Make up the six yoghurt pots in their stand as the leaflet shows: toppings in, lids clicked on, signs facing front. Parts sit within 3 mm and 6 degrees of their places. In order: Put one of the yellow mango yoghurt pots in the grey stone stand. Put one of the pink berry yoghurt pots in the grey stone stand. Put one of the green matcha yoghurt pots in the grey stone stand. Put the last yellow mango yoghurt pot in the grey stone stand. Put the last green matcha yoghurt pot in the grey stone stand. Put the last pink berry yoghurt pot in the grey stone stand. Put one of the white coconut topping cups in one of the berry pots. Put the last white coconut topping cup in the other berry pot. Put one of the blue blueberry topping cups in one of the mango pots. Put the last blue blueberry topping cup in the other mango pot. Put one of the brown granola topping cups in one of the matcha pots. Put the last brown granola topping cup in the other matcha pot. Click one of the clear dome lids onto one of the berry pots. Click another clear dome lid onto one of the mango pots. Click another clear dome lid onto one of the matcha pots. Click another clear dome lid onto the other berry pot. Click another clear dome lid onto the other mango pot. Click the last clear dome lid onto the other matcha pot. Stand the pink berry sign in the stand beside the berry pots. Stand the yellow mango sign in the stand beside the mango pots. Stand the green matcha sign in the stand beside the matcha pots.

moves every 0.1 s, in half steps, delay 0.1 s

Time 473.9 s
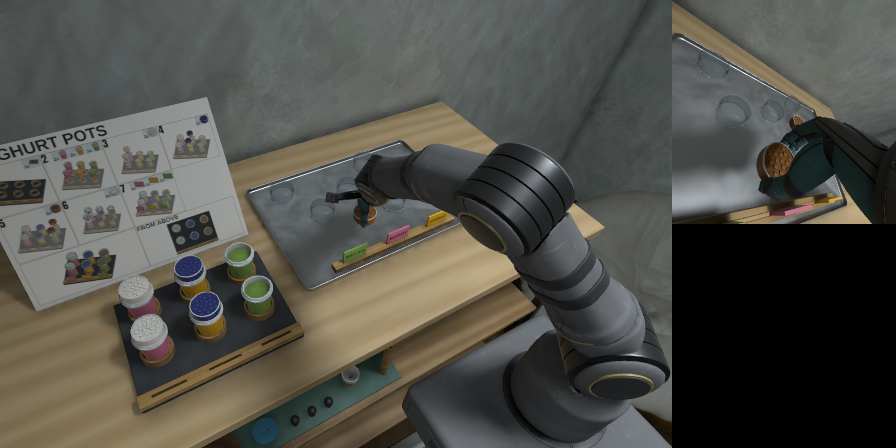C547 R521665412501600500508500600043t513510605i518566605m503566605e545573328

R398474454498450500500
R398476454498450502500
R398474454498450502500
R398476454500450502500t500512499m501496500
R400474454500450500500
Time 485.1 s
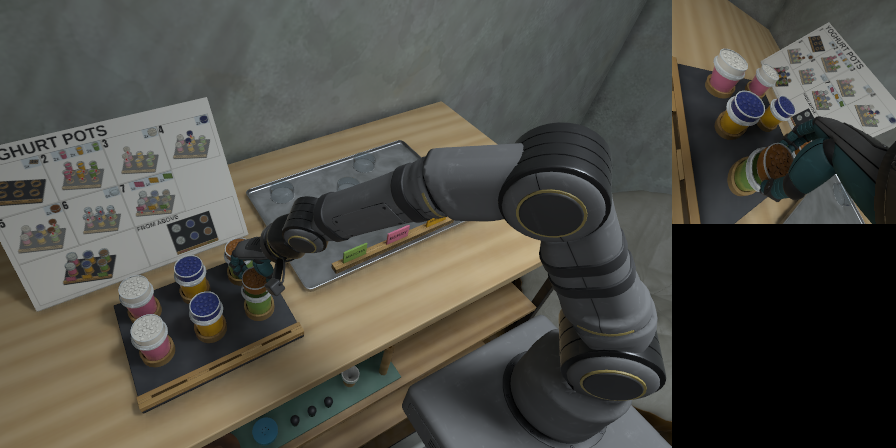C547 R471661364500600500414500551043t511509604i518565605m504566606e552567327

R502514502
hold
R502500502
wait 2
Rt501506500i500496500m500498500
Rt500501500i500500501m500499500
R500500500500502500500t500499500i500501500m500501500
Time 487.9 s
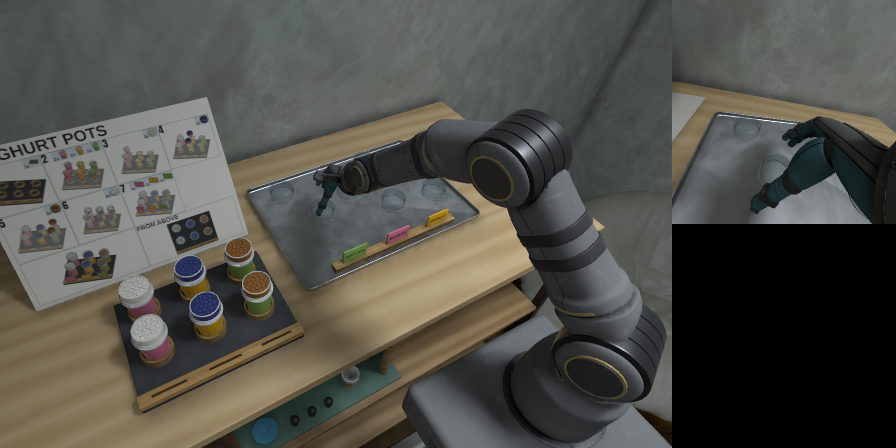C547 R501668428454589503508500600078t512494605i518585605m504585606e552577348

R509542517
R502528504
hold
hold
hold
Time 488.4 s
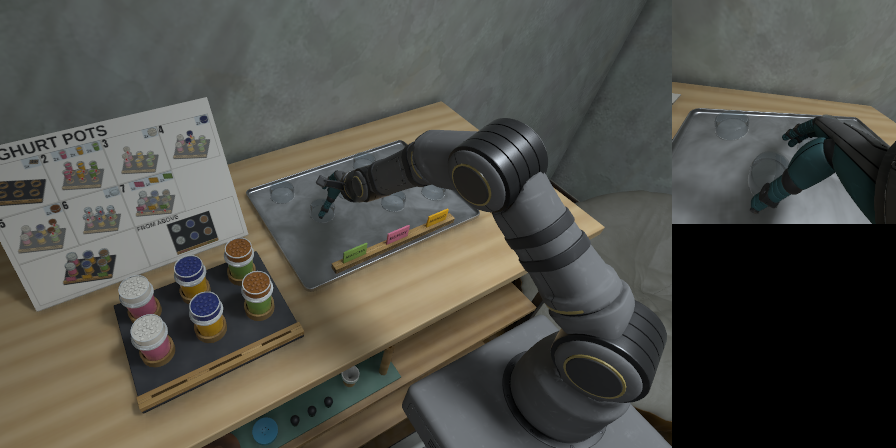C547 R502674431453588505512500599078t512494605i518585605m504585606e550581351

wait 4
R498512498
R496524498
R498532498
R500530500
hold
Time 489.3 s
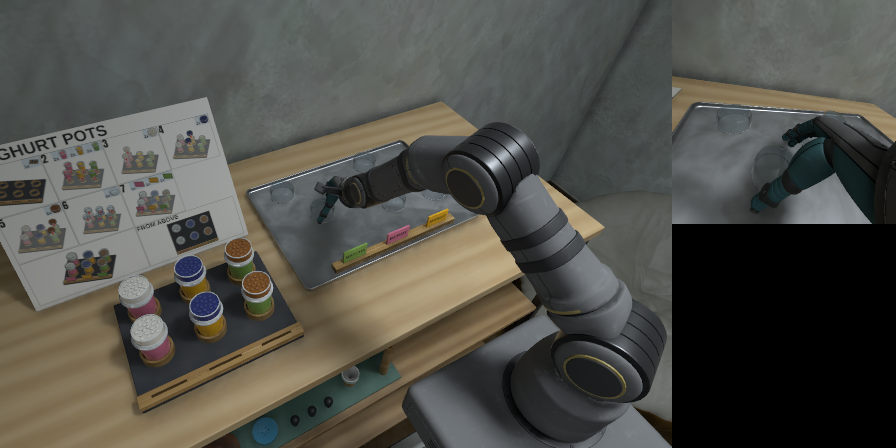C547 R501679430454588505512500599078t512494605i518585605m504585606e549584352

R500508502
hold
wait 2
Rt500505500i500495500m500496500
Rt500510500i500489500m500490500
Rt500511500i500489500m500489500
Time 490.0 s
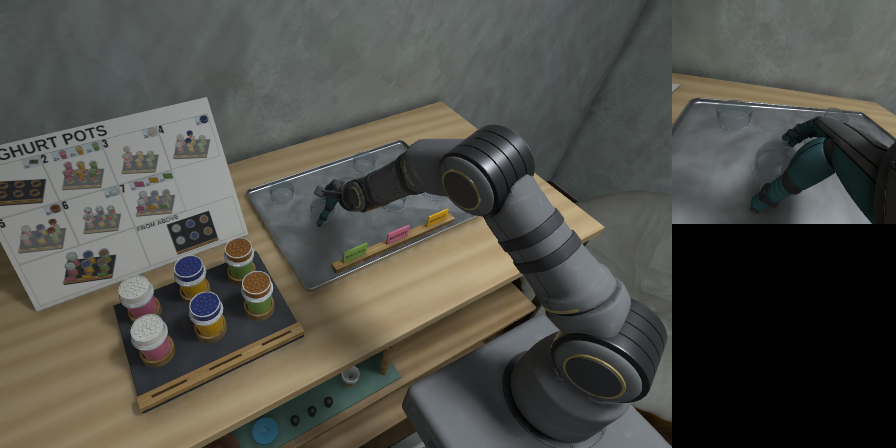C547 R501680430454588505512500599072t513497605i518582606m504583606e548585353

R502498500502502500500t500509500i500490500m500489500
Rt500510500i500489500m500488500
R500500500500502500500t500498500i500501500m500488500
Rt501509500i499497500m500499499
R500496500t501521498i499491499m500498498
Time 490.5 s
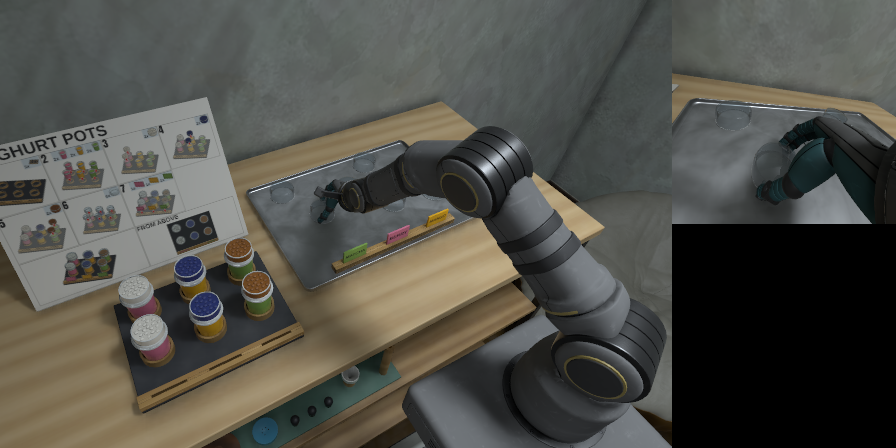C547 R501680430454588506513500599055t513503605i518571606m503569606e547585352

R502482500t502532495i499484498m500496498
R500460498t501527496m500492498
R491432493500498500500t501527495i500480497m500488498
R476408480500494500500i500479497m500487498
R453402460500488500500t502526494i500479496m500487498
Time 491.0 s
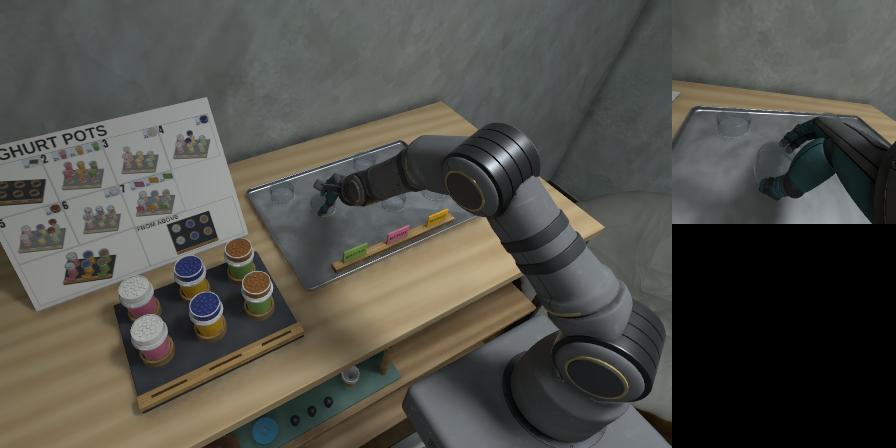C547 R500672429454588506512500599046t512510605i518569605m503569605e549579347

R429408439500484500500i499481496m500489498
R408430423500478500500
R395454412500476500500
R389472408500474500500
R388480404500472500500
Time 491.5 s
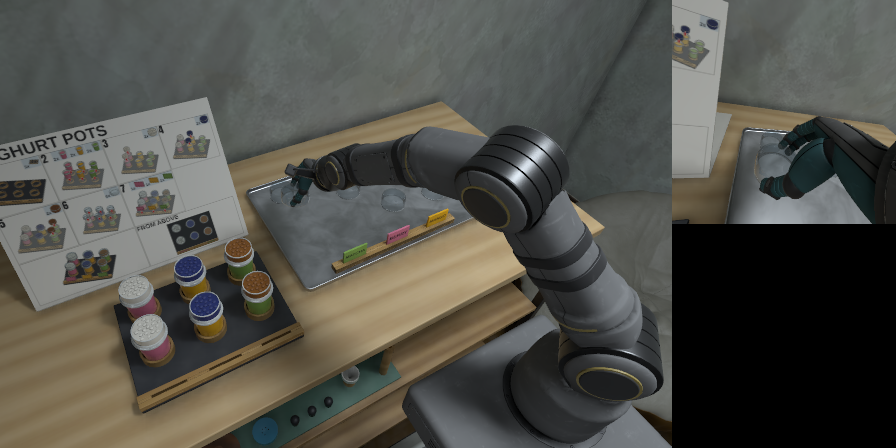C547 R481655413453588499497500600043t513511604i517566605m503567605e545574333

R388482406500472500500
R388484404500472500500
R386484404498472502500
R386482404498472502500
R388482406500472502500
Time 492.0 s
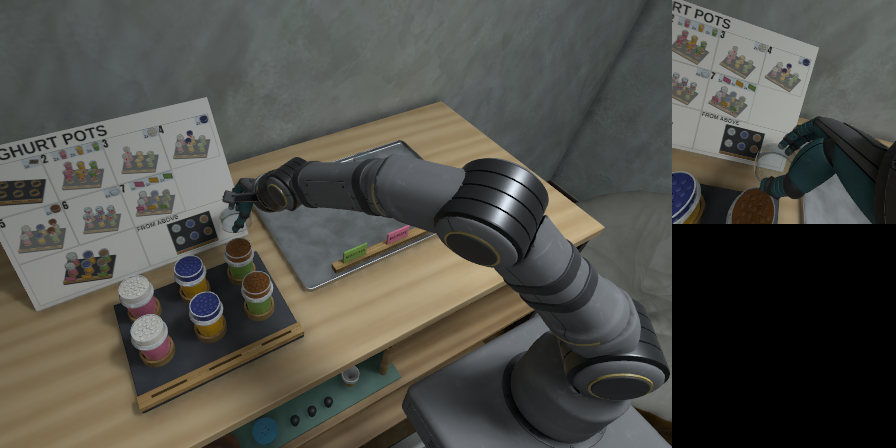C547 R454651390455588488475500597043t513511604i517566605m503567605e539579325

R388482406500472500500
R388484406500472500500
R393486410500474502500
R406498421500478502500t501526494i500484497m501491498
R423512436500482502500
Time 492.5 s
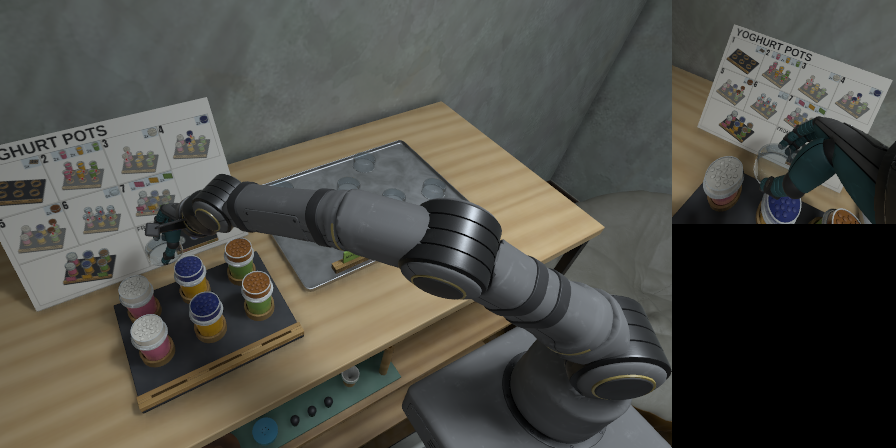C547 R428647368459589479454500589043t513511604i517566605m503567605e530591323

R455526461500488502500
R481534483
R498524498498498502500
hold
hold
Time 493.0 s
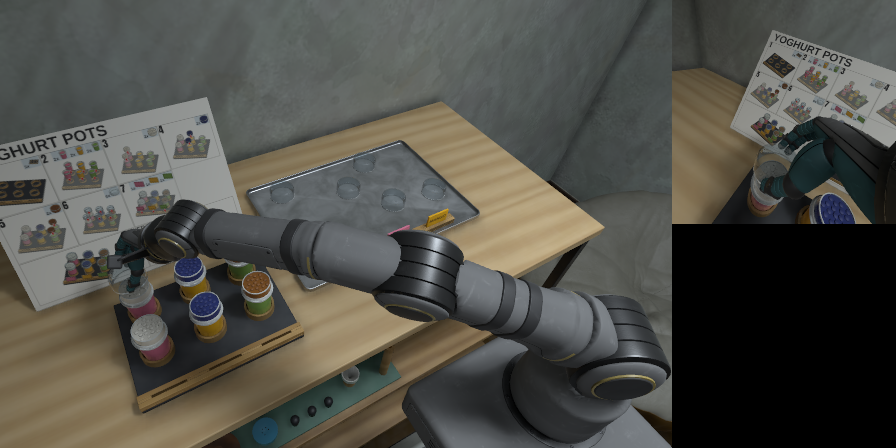C547 R419653360460588476448500585043t512511604i518566605m504567605e527599324

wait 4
R502498504
hold
hold
hold
R502514502498500502500
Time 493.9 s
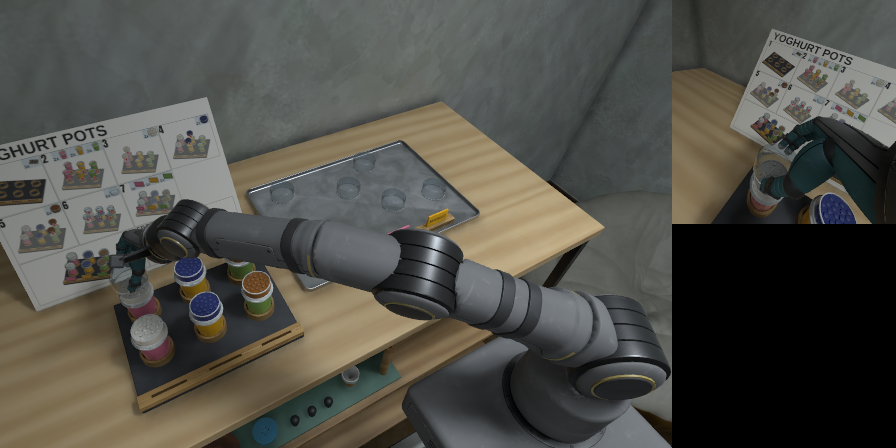C547 R420653361460588476448500585043t512511604i518566605m504567605e527599324

R502528502496500504500
R502538502
R502538502
R502536502
R502542502
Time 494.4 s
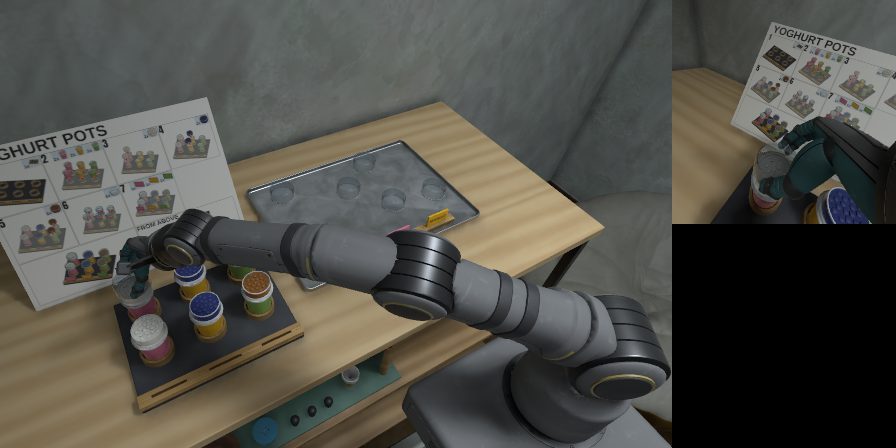C547 R420659361458587474448500585045t514510604i518567605m504567605e526601325

R500530500500500502500
R504532500
R504528500
R502524500
R502510500
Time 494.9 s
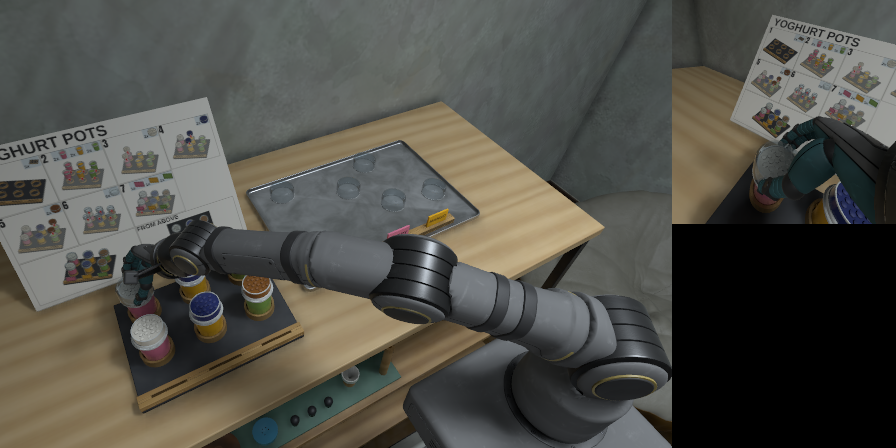C547 R419663361456586475448499585048t515508604i519568605m504569605e526603325

R502494500
R502482500t500529494
R502472500
R502472500
hold
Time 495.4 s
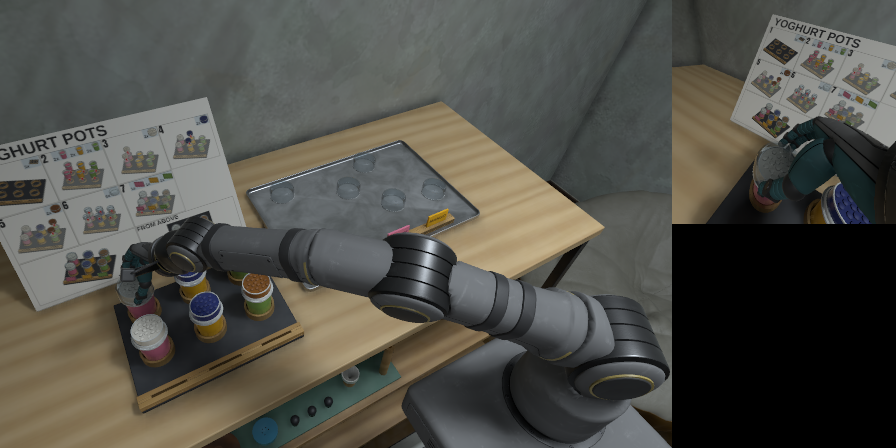C547 R419660361458587474448500585050t513507604i518569605m503570605e526601325

Rt503531494
hold
hold
hold
hold
